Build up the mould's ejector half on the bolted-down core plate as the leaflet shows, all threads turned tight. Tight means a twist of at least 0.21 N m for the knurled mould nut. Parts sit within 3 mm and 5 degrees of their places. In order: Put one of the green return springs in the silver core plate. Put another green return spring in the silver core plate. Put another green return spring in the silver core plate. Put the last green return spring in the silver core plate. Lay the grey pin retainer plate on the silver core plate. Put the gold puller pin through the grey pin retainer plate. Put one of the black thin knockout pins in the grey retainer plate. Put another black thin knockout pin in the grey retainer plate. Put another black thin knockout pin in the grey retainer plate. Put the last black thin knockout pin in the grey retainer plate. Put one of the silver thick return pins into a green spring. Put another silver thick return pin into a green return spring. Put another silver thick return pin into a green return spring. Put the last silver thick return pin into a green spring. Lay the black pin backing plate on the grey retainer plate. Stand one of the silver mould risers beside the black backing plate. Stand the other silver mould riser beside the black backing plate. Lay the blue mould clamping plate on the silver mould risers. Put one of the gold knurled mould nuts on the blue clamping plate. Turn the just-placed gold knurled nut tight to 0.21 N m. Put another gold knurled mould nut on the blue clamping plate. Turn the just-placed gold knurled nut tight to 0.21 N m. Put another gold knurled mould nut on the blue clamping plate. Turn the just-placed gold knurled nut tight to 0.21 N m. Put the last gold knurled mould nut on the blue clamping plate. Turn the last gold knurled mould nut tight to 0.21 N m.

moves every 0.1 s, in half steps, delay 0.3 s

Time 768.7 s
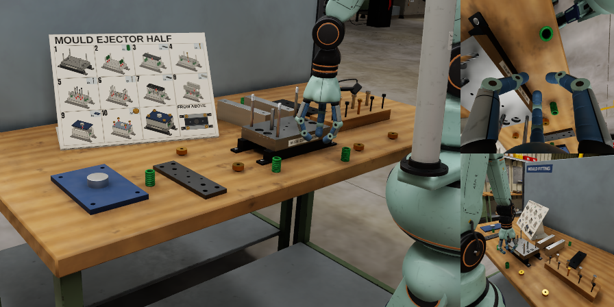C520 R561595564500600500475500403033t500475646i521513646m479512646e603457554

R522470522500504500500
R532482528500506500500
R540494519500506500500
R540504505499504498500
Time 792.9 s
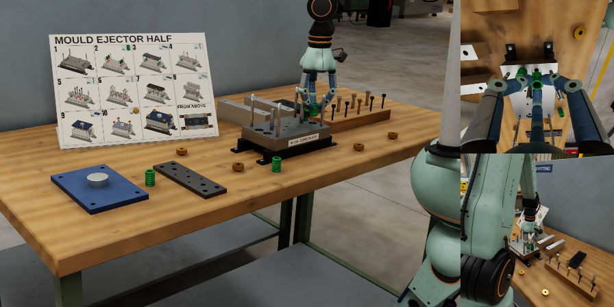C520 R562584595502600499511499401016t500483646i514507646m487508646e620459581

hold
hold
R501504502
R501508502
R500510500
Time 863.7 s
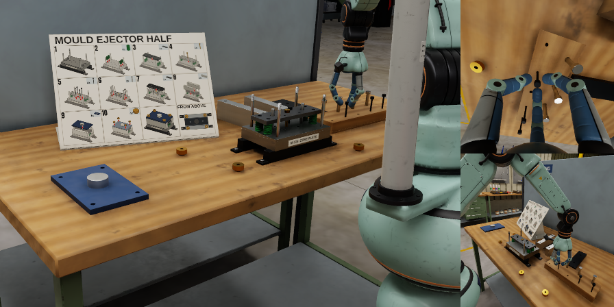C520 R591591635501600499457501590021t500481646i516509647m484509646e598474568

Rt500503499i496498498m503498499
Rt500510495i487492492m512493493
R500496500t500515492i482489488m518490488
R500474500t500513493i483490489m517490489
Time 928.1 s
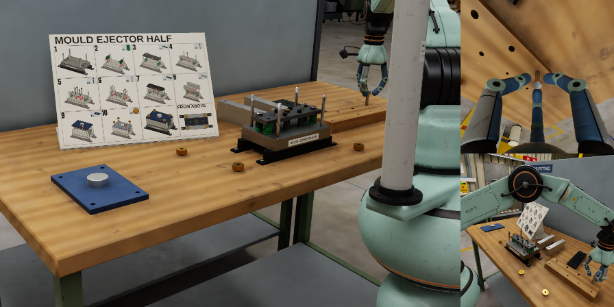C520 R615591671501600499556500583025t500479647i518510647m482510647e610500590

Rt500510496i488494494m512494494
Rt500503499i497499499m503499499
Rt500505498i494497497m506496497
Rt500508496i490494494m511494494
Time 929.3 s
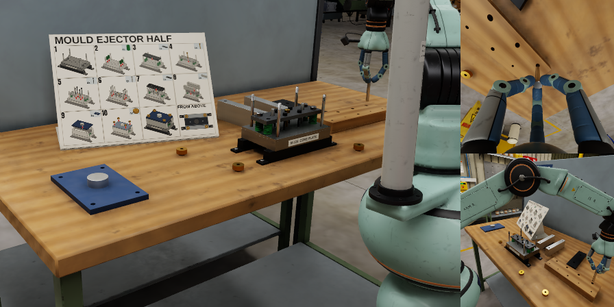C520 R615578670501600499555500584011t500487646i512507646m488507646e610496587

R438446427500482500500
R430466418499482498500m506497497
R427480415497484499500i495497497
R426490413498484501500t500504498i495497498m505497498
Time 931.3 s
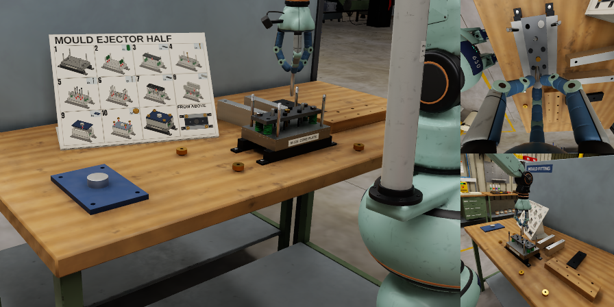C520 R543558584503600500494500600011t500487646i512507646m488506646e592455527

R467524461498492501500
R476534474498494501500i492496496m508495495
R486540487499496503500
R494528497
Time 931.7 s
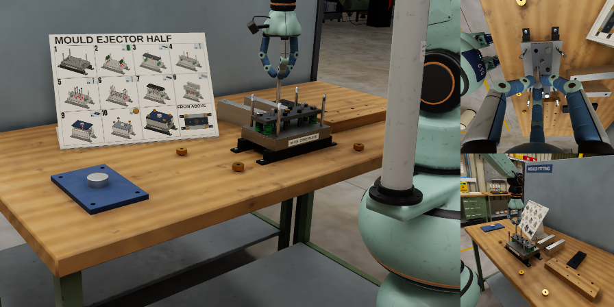C520 R534560574503600500487500599011t500487646i512507646m488507646e590455525

R499510498t500507497i491495496
Ri491495495m509494495
Rt500508497i490494495m510494495
hold
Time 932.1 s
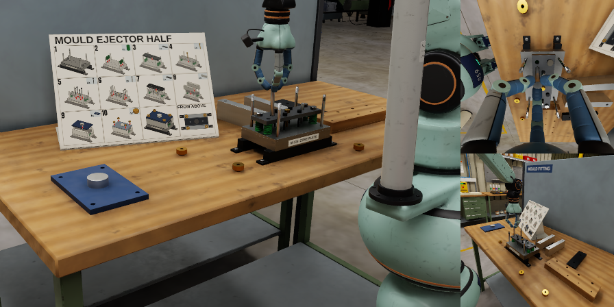C520 R532567571502600500485501599011t500487646i512507646m488507646e587456527

Ri491495495m509495495
Rt500506497i492496496m508495496
Ri494496497m506496497
Rt500504498i496497498m505497498
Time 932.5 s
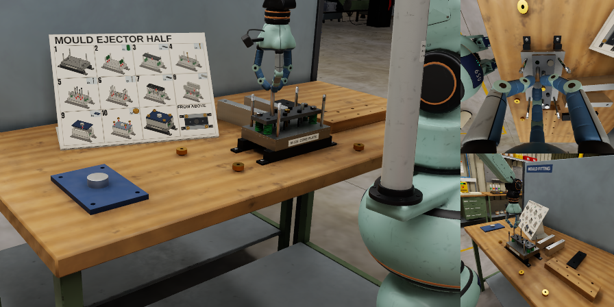C520 R532567571502600499485501599011t500487647i512507646m488506646e587456527

R495500496t500503498m504497498
R490502494i496498498
R488504491
R490504490t500505498i495497497m506497497
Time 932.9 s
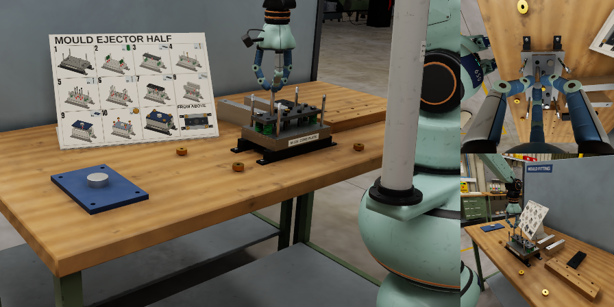C520 R532567571502600499485501599011t500487647i513507646m488507646e587456527

R494502494t500506497i493496496m508496496
R499502498t500507497
R500504500m508495495
R501506502i492495496m509495495
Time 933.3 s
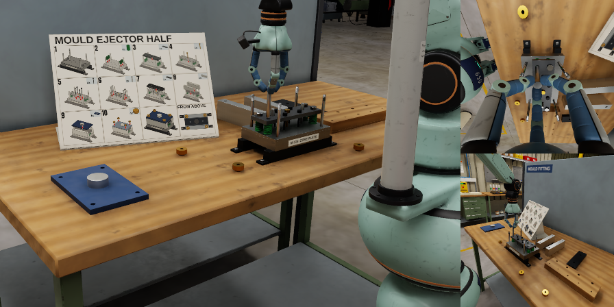C520 R529567569502600500485501599011t500487646i512507646m488507646e586456527

R501506502
R500506500t500507497
hold
hold
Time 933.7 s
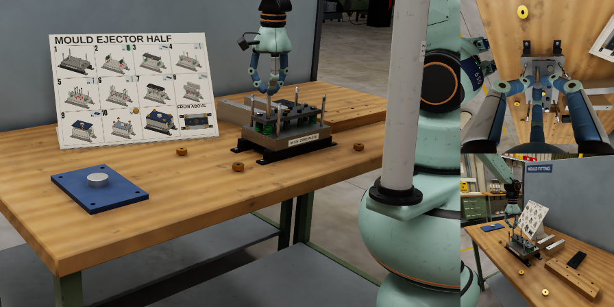C520 R529568569502600499485501599011t500487646i512507646m488507646e585456527

R500500500
hold
R500502500t500506497i492496496m507495496
R501512502498500501500
R501524502
R501538502i493496496
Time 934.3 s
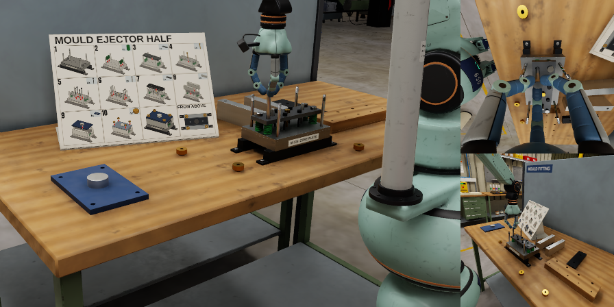C520 R529569569502600500485501599011t500487646i513507646m488507646e585456527

R500546500
R500536500
R500522500501500502500
R500516500t500507497i492495496m508495496
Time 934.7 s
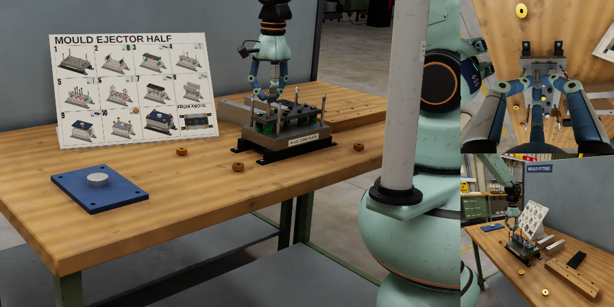C520 R529574569501600499485502599011t500487646i512507646m488506646e583458529

R500518500
R500518500m509495495
R500516500
R498510501
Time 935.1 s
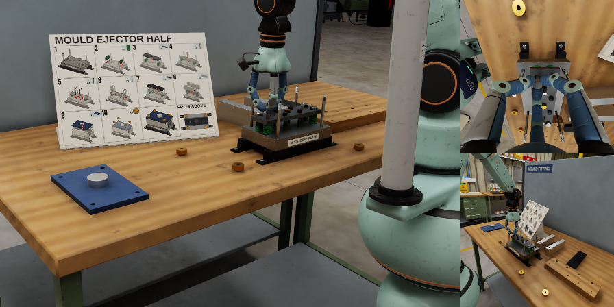C520 R529580569501600499485501599011t500487646i512507646m488506646e580459532

Rt500506497m508495496
hold
Ri493496496
Rt500505498i495497498m506497497
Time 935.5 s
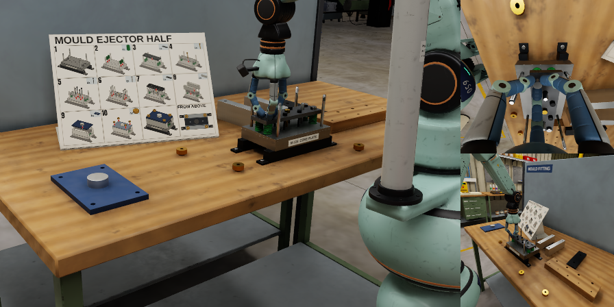C520 R530584569501600499485501599011t500487646i512507646m488506646e578460533

Rt500502499i498499499m502499499
Rt500499500i501501500m499501500
Rt500497500i503502500m497502500
Rt500495500i504502500m496502500
hold
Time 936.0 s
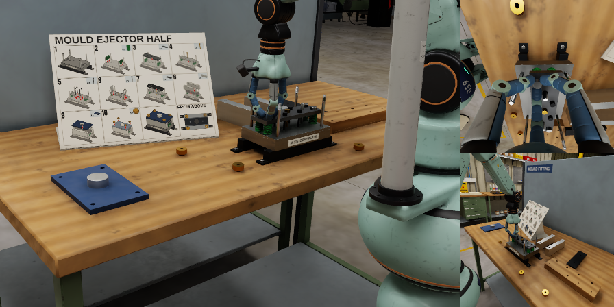C520 R529584569501600499485501599012t500486647i513507646m487506646e578460533

Rt500497500i502501500
Ri501501500m499501500
Rt500499500
hold
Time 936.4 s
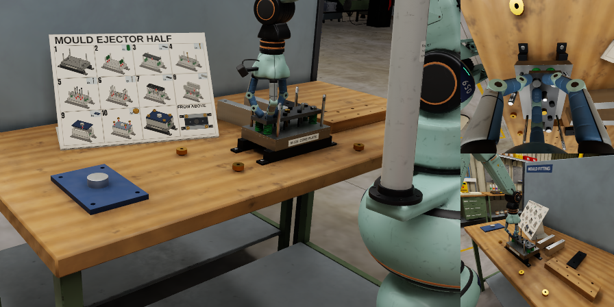C520 R529584569501600499485501599021t500481647i516509646m483509646e578460533

R500494500m500501500
R500476500
R500460500
R502470499
R502490499
hold
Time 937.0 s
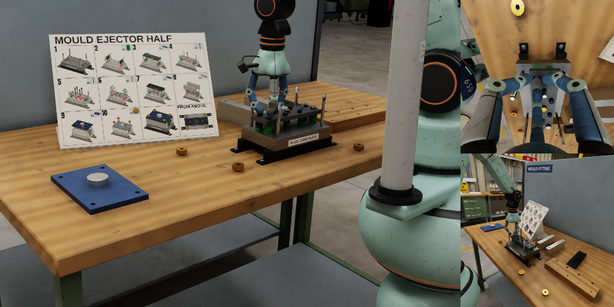C520 R529580569501600499485501599023t500480647i517509646m483510646e579459532

R498500501
R499496503t500494500i506503500m494503500
R504478511500506500500t500482500i516509500m484509500
R510458526500512500500t500471500i525515500m475515500
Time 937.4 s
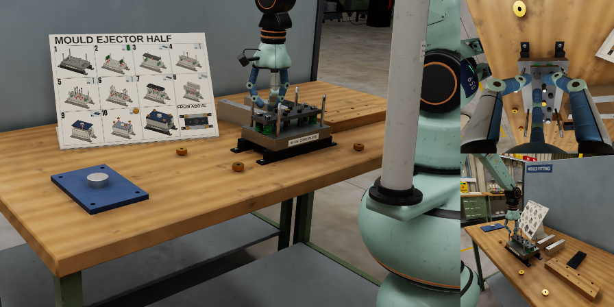C520 R529578569501600499485501599023t500480647i517509646m483510646e581458530

R518460547500514500500t500465500i531519500m469518500
R522472568499516498500t500469500i528517500m472516500
R525486577499518498500i519511500
R527494584500518500500t500491499
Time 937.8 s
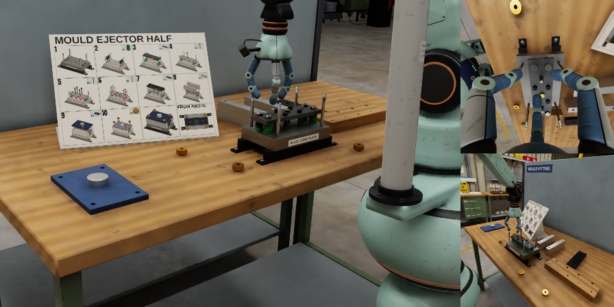C520 R531572573500600499491501600064t500458647i534519647m466520647e584457530

R532500592502518499500
R537500606502522499500
R537502610502524499500
R538502612502524499500
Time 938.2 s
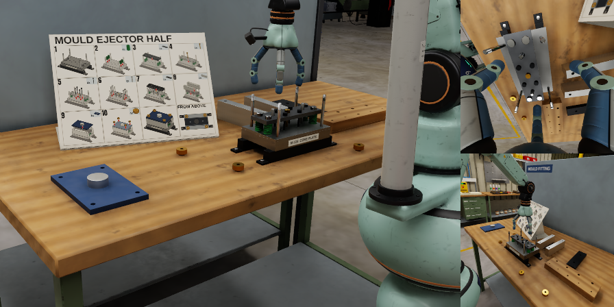C520 R536569591500600498504502600116t500433647i557533647m443533647e584459536

R539502614502524499500
R539502614502524499500
R539502614502524499500
R539504614503524498500
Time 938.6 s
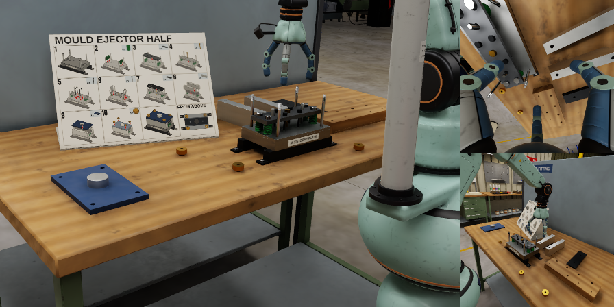C520 R544569615500600498522502598117t500433646i558533647m443533647e583465548

R538506612503524498500
R537508610502524499500
R536518608502524499500
R536532608503524501500
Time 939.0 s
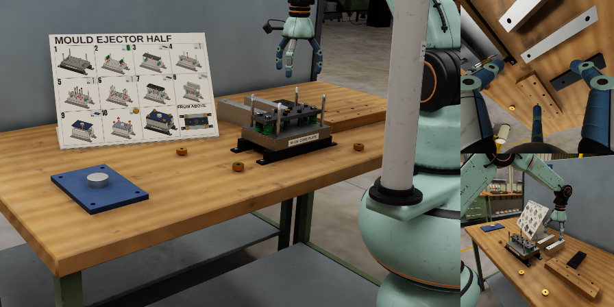C520 R553569640501600498540501592117t500433646i558533647m443533647e583475564

R533550599503524501500
R530570589502524499500
R522590568502524499500
R513602548503522501500
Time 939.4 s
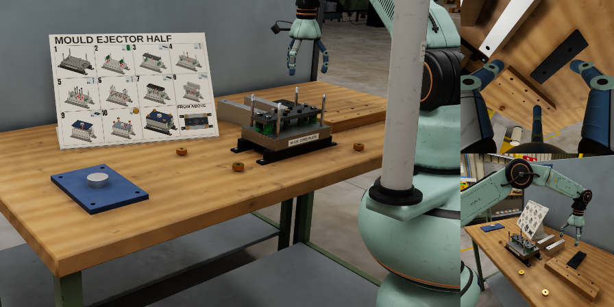C520 R561574664500600498556501583117t500433646i558533647m443533647e584492581

R506590527504516500500
R500568509502512499500
R498538501
hold
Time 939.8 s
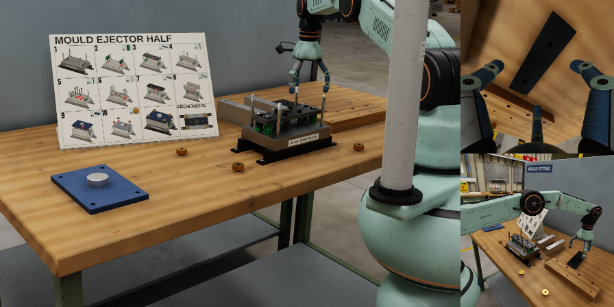C520 R565594677501600498569501572117t500433646i558533647m443533647e586517594

hold
R497500499
hold
hold
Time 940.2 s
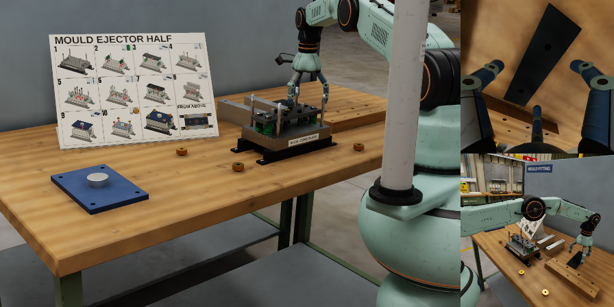C520 R565600678501600498572501569117t500433646i558533647m443533647e586523596

hold
R497516499504500502500
R494530501504498502500
R494536501503498501500
R497536502
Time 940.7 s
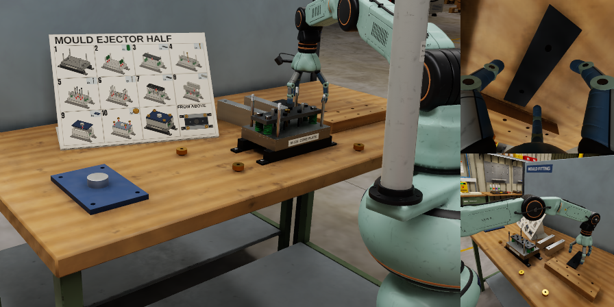C520 R565600678501600498572500570117t500433646i558533647m443533647e585523596

R500522500
hold
Rm499501500
hold
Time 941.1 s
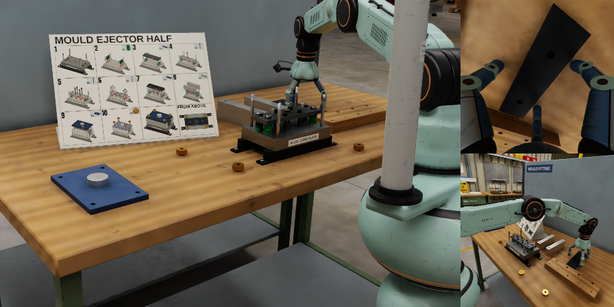C520 R564608678500600500571500570117t500433646i558533647m443533647e585524596

Rt500509500i496497500m505497500
Rt500513500i490494500m510494500
hold
Rt500507500i490494500m511494500
Rt500504500i490494500m511494500
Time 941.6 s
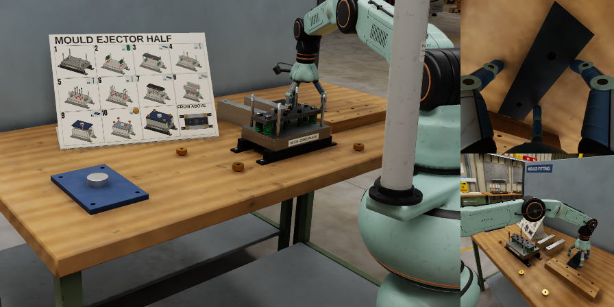C520 R564608678500600500571499570116t500435646i557533647m443533647e585524596

Rt500504500i490494500m511494500
Rt500505500i490494500m511494500
Rt500507500i490494499m498501500
Rt500511500i490493499
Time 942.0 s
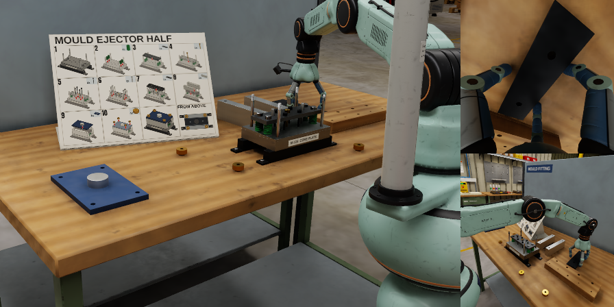C520 R564608678500600500571500570091t500446646i546527647m453527646e585524596

Rt500512500i490493499
Rt500500501i491492500m497501500
Rt500498500i491491500
Ri491490499
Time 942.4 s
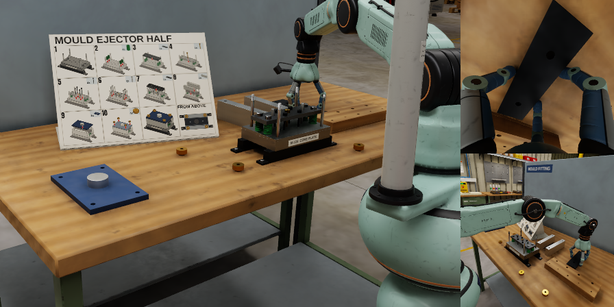C520 R564608678500600501571499570078t500454646i538525647m457526646e585524596

Rt500502499i499495499m501499500
Rt500516497i485487494m518489498
Rt500528493i470479486m533480491
Rt500536488i461473478m542475484
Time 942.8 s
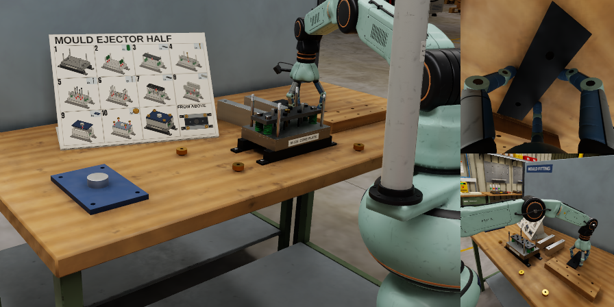C520 R564608678500600501571499570079t500453647i534524648m454527646e585524596

Rt500536487i470473482m530477487
Rt500540485i481471486m518476490
Rt500539486i492470491m506475494
Ri494469492m504474494
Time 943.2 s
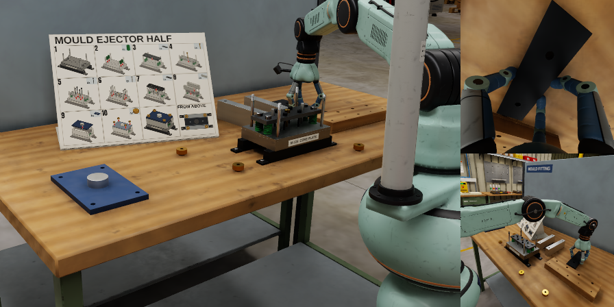C520 R564608678500600500571500570051t500455646i513523641m480523642e585524596

Ri495468490m504473493
Rt500540485i496467490m503473493
R498502497500500500500
Ri498466490m501472493
Ri499466491m500472494
Ri500465491m499471494
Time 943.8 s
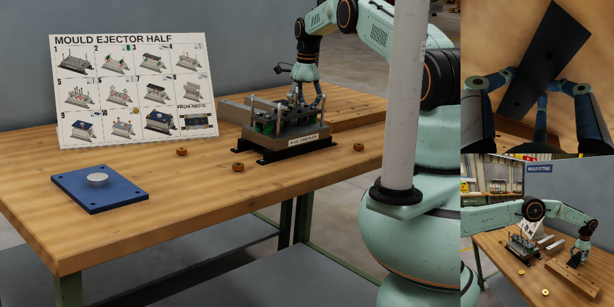C520 R564608678500600501571500570049t500455646i511522641m482522642e585524596

Ri502465491m498471494
Ri502465492m497470494
hold
R498500497
R498496497
R499492498
R499488498
R499484498
R497480499i505466492
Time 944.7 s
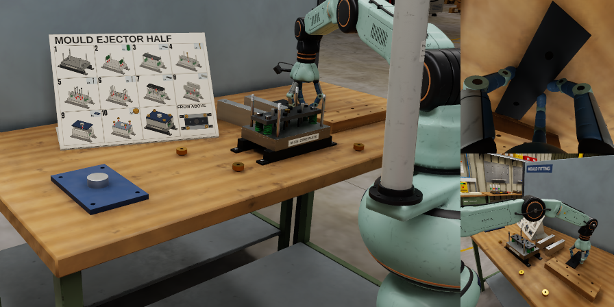C520 R564608678500600500571500570049t500454646i510521641m481520643e585524596

R500478500
R502480499
R502478499
Rt500543484i506467493
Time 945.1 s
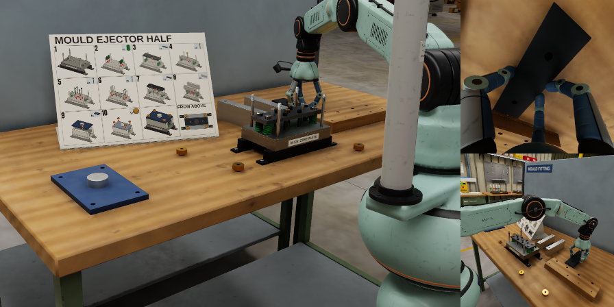C520 R564607678500600501571500570049t500452647i509520641m479518644e585523596

hold
R501494497498500501500
hold
hold
